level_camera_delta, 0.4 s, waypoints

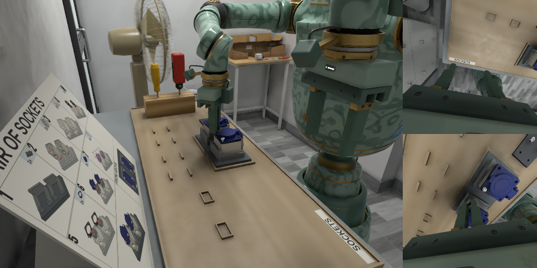R 31 300 644, 0 100 0, 44 0 90, 8. L 191 185 357, 0 100 1, -31 -1 95, 62. Base. Camera 1236, -1 44 90, 100 2 0

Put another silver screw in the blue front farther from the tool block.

R500501500500500500510 L500500500
